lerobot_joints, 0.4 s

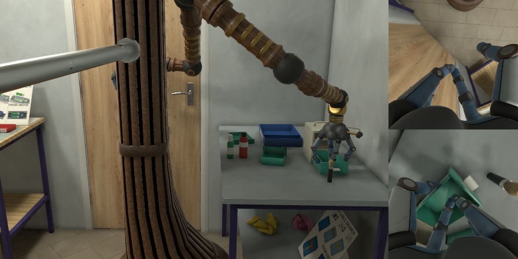R joints 21 52 -92 60 57 -70 -131, 720 -80 859, 0 1 -100, -100 7 0, 97, tips 0 -57 178, 6 0 182, 0 59 179, -6 0 182. L joints 74 36 91 115 -39 -109 -92, -284 537 1040, 0 0 -100, -5 -100 0, 150, tips 0 85 178, 8 0 181, 0 -85 179, -4 0 181. Torso joints 599. Base. Camera 44 -1639 1460, 4 96 -28, 100 -4 -1
{"right_j1.pos": 21.3, "right_j2.pos": 52.0, "right_j3.pos": -91.7, "right_j4.pos": 59.8, "right_j5.pos": 57.1, "right_j6.pos": -70.0, "right_j7.pos": -131.0, "right_grip.pos": 50, "right_thumb_x.pos": 0.0, "right_thumb_y.pos": -57.2, "right_thumb_z.pos": 178.0, "right_index_x.pos": 6.4, "right_index_y.pos": 0.1, "right_index_z.pos": 182.2, "right_middle_x.pos": -0.5, "right_middle_y.pos": 59.4, "right_middle_z.pos": 178.6, "right_ring_x.pos": -5.7, "right_ring_y.pos": -0.4, "right_ring_z.pos": 181.8, "left_j1.pos": 73.9, "left_j2.pos": 36.2, "left_j3.pos": 90.6, "left_j4.pos": 114.7, "left_j5.pos": -38.6, "left_j6.pos": -109.4, "left_j7.pos": -92.4, "left_grip.pos": 77, "left_thumb_x.pos": 0.0, "left_thumb_y.pos": 84.7, "left_thumb_z.pos": 178.5, "left_index_x.pos": 7.7, "left_index_y.pos": 0.0, "left_index_z.pos": 181.5, "left_middle_x.pos": 0.3, "left_middle_y.pos": -85.0, "left_middle_z.pos": 178.7, "left_ring_x.pos": -4.4, "left_ring_y.pos": 0.0, "left_ring_z.pos": 181.1, "t1.pos": 599.5, "forward.pos": 0.0, "left.pos": 0.0, "turn_left.pos": 0.0}

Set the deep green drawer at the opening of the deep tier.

{"right_j1.pos": 19.1, "right_j2.pos": 51.8, "right_j3.pos": -90.7, "right_j4.pos": 58.6, "right_j5.pos": 57.2, "right_j6.pos": -69.5, "right_j7.pos": -130.3, "right_grip.pos": 42, "right_thumb_x.pos": 0.0, "right_thumb_y.pos": -22.2, "right_thumb_z.pos": 165.0, "right_index_x.pos": -46.7, "right_index_y.pos": 0.1, "right_index_z.pos": 135.8, "right_middle_x.pos": 0.2, "right_middle_y.pos": 7.9, "right_middle_z.pos": 155.9, "right_ring_x.pos": 47.1, "right_ring_y.pos": -0.3, "right_ring_z.pos": 135.6, "left_j1.pos": 73.9, "left_j2.pos": 36.2, "left_j3.pos": 90.6, "left_j4.pos": 114.7, "left_j5.pos": -38.6, "left_j6.pos": -109.4, "left_j7.pos": -92.4, "left_grip.pos": 77, "left_thumb_x.pos": 0.0, "left_thumb_y.pos": 85.5, "left_thumb_z.pos": 178.4, "left_index_x.pos": -44.3, "left_index_y.pos": 0.0, "left_index_z.pos": 134.8, "left_middle_x.pos": 0.3, "left_middle_y.pos": -84.7, "left_middle_z.pos": 178.7, "left_ring_x.pos": 46.5, "left_ring_y.pos": 0.0, "left_ring_z.pos": 135.4, "t1.pos": 599.5, "forward.pos": 0.0, "left.pos": 0.0, "turn_left.pos": 0.0}
